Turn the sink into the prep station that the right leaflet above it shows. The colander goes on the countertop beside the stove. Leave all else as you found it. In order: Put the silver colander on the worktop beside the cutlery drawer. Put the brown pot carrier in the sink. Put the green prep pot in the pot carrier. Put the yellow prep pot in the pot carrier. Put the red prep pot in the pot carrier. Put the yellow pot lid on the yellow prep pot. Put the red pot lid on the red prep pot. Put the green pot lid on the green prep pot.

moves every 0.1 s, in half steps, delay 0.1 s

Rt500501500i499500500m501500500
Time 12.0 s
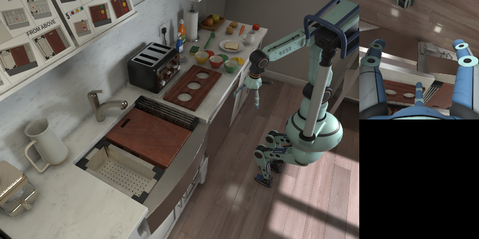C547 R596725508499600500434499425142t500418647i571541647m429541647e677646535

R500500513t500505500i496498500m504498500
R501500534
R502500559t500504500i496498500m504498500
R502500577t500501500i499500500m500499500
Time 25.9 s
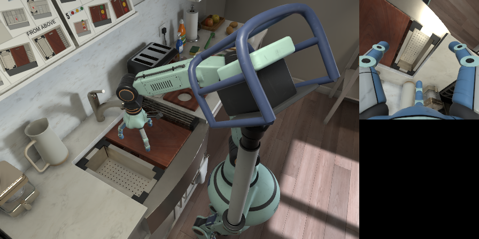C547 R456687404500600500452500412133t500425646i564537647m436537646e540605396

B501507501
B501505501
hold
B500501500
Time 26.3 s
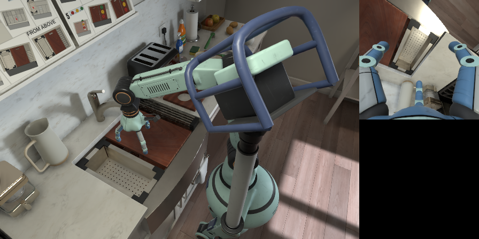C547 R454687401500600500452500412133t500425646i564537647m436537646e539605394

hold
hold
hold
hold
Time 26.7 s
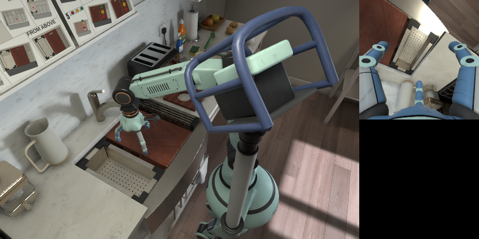C547 R455687401500600500452500412133t500425646i564537647m436537646e539605394

R488518503
R475540507
R460560510
R453570513
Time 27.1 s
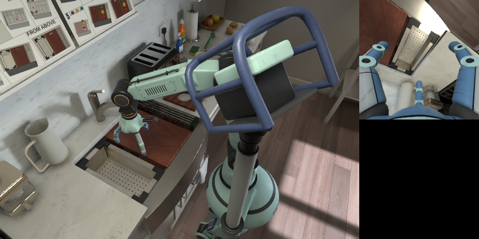C547 R451692402500600500452500412133t500425646i564537647m436537646e532607395

R448578513
R446580515
R444584515
R444586515502502501500
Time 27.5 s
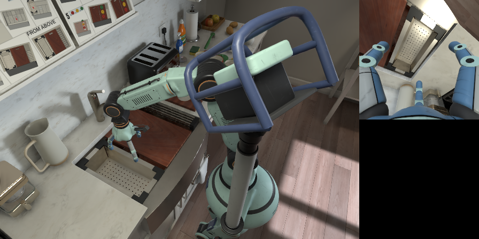C547 R439709405501600500452500412133t500425646i564537647m436537646e516614397

R444586515
R445582514
R446582515
R446582515
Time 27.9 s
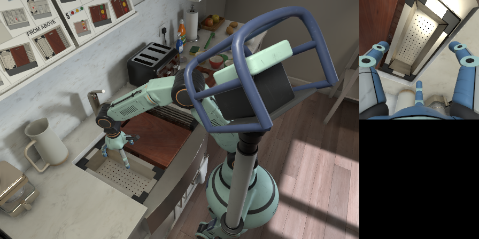C547 R427727408501600500452501413133t500425646i564537647m436537646e500625400

R449578515
R453568513
R464552508500502503500
R475538507
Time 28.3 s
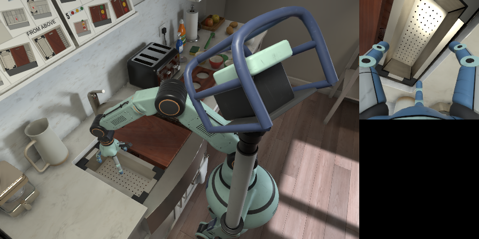C547 R417743411501600500451501413133t500425646i564537647m436537646e489637402

R486520505
hold
hold
hold
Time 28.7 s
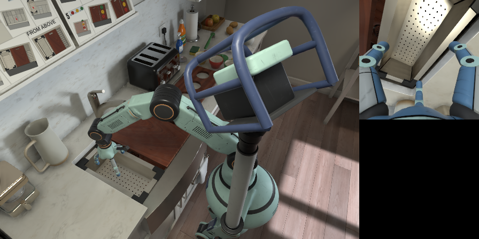C547 R414747412500600500451500413133t500425646i564537647m436537646e487639402

R500522500
R500546500
R500568500
R500578500
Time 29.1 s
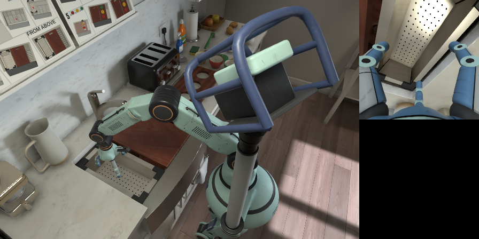C547 R414753412500600500451500413133t500425646i564537647m436537646e484643403

R500580500
R500574500
R501572498
R501568498
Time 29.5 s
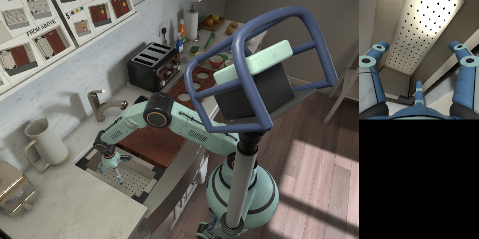C547 R414770412500600500451500413133t500425646i564537647m436537646e478653403

R500556500
R502544501
R502524501
hold
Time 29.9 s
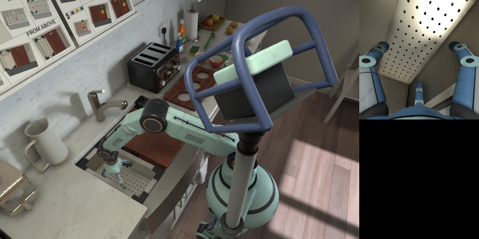C547 R414782412500600500451500413133t500425646i564537647m436537646e476659404

hold
hold
Rt500494498i505503498m495503498
Rt500482493i516509493m484509494
Rt500475488i525515487m475514487
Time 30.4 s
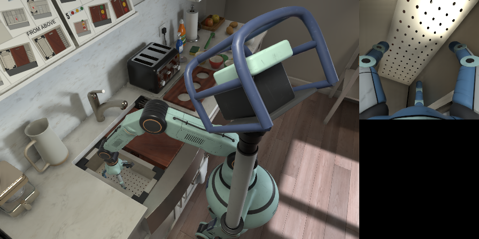C547 R414782412500600500451500413138t500422645i567538646m433539646e476659404

Rt500473483i526515484m475515484
Rt500482487i518511487m482511487
hold
R500500500t500479485i511511488m488511488
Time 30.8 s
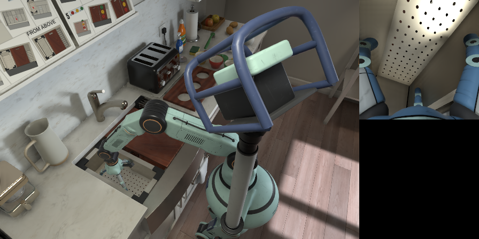C547 R414782412500600501451500413142t500409638i588544638m412544637e476659404

Rt500476483i511514487m489514487
Rt500473480i512516485m488516485
Rt500471477i512518483m488518483
R500498500t500468473i512519481m488519481
R500480500t500466470i513520479m487521479
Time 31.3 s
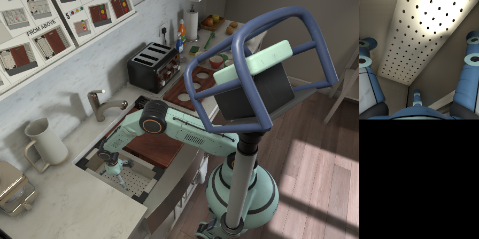C547 R414782412500600501451501413142t500408638i591544637m409544637e475659404

R500454500t500463467i514522477m487522477
R499422502t500462465i514523475m486523475
R500400500t500461462i514524472m485524472
R498386499t500460461i515525470m485525470
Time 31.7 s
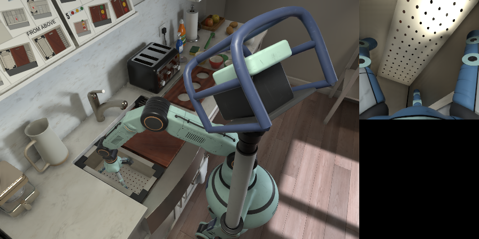C547 R414771412499600500451500413142t500408638i592544636m408544637e480650403

R498382499t500459460i514525471m485526469
R496384492t500459459i513525471m486526470
R493388480t500459459i511525472m488526471
R483406452t500459459i510526473m489526472
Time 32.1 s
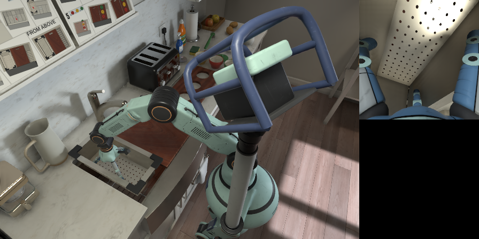C547 R414748411499600500450500413142t500408637i592544636m408543637e488638401

R473428425t500459459i508527474m491527474
R466456405t500459459i507527475m493527475
R465480397t500459459i507527475m493528475
R464492394t500459459i506528475m494529475
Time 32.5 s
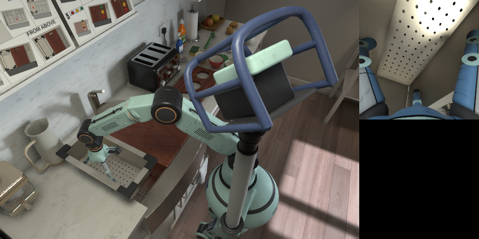C547 R408735394500600500450500413142t500408637i592544636m408543637e487639392

R463496395t500459459i506529474m494529474
R463496395t500459459i506529474m494530474
R464496394t500459459i505530474m495531474
R467502401t500459459i505531474m495531474
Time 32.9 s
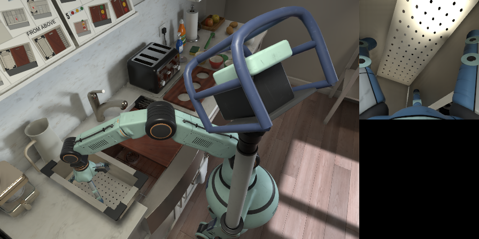C547 R400735371500600500450500413142t500408637i592544636m408543637e481648381

R472512414t500459458i504531473m496532473
R480524440t500459459i504532473m496533473
R491532468t500459459i504533473m496533473
R498522493t500459459i503533473m496533473
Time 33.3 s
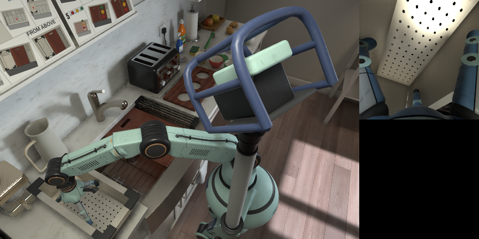C547 R394740355500600500451500413142t500408637i592544636m408543637e476658373

R502506501t500459459i503533473m496533473
R502498501t500459459i503533473m496534473
Rt500459459i503533473m497534473
Rt500459459i503533473m497534473
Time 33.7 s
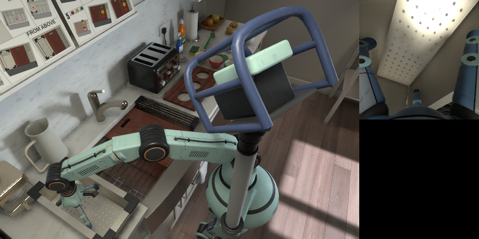C547 R394742354500600500451500413142t500408637i592543637m408543637e476659373

Rt500483490i505509492m495510492
Rt500486492i503508494m497508494
Rt500493499i496504500m504504500
Rt500503505i489500505m511500505
Rt500510508i484497508m515497508
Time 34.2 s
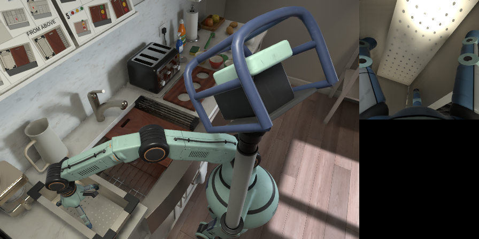C547 R394742354500600500451500413142t500408640i586543640m414542640e476659373

Rt500512507i489498505m510498505
Rt500508504i490499503m510499503
hold
hold
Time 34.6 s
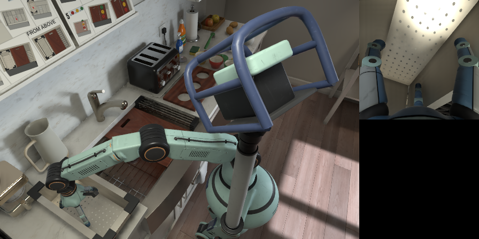C547 R394742354500600500451500413142t500419646i572541646m428541647e476659373

R500474500t500499500i499500500
R500444500
R502418504
R506408515
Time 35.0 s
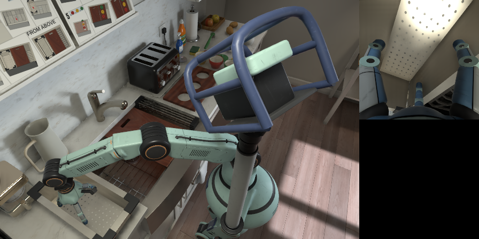C547 R394731355499600500451500413142t500418646i571541647m429541647e478655374

R522424544
R537450575
R545476593
R549492601
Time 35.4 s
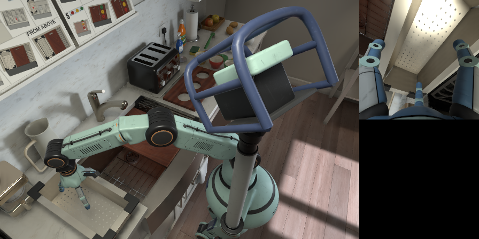C547 R401719369499600500451500413142t500418646i571541646m429541647e486641381

R550500600
R552502601
R552506601498500499500
R552510601497500500500
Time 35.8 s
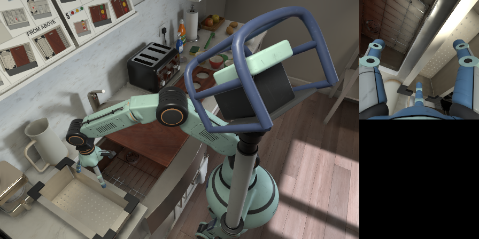C547 R412720391499600499451499413142t500418646i571541646m429541647e494630392

R552516598497500500500
R553520599497500500500
R553522599496500502500
R552520598496500502500
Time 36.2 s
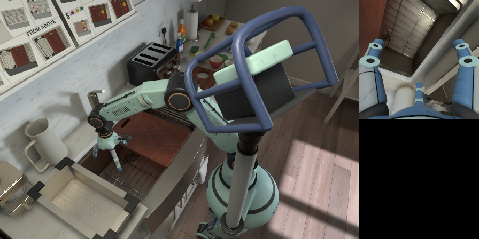C547 R424724412498600496451495413142t500418646i571541646m429541647e502624402

R552520598497500500500
R553522597497500500500
R554524598496500502500
R553522597496500502500
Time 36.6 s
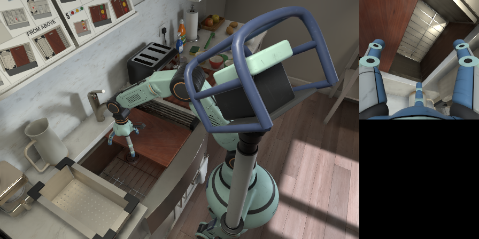C547 R435729433496600493451492413142t500418646i571541646m429541647e507623411

R552522598496500502500
R552524598498500503500
R552524598498502503500
R553522597496500502500
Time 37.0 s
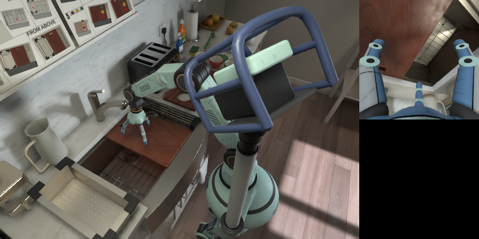C547 R446734455494599490451488414142t500418646i571541646m429541647e510624422

R553522597496500502500
R553524599497500500500
R551528595497500500500
R549536591496500502500
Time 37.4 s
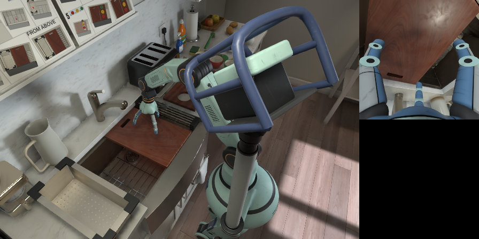C547 R458740476493599486452484414142t500418646i571541646m429541647e513629434

R538554570
R524570545
R512568521
R504552505
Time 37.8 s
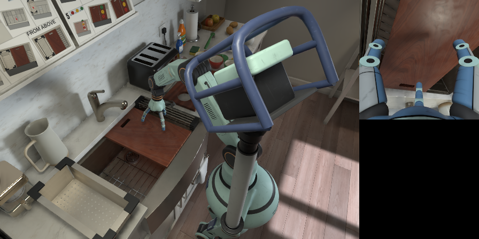C547 R464753487492598485452483414142t500418646i571541646m429541647e512637444

R500526500
hold
R500502500
hold
hold
